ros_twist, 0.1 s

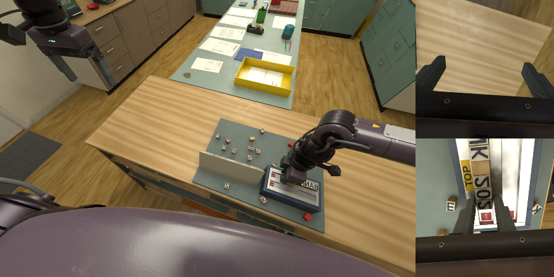R 386 -232 91, 0 -1 -100, -98 18 0, 27. L 433 398 397, 0 0 -100, 0 100 0, 110. Base. Camera 125 14 661, 55 10 -83, 19 -98 0

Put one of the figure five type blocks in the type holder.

right_twist: {linear: {x: 0.027, y: 0.020, z: 0.085}, angular: {x: 0.00, y: 0.00, z: 0.09}}
right_gripper: {position: 0.027}
left_twist: {linear: {x: 0.000, y: 0.000, z: 0.000}, angular: {x: 0.00, y: 0.00, z: 0.00}}
left_gripper: {position: 0.110}
cmd_vel: {linear: {x: 0.000, y: 0.000}, angular: {z: 0.00}}
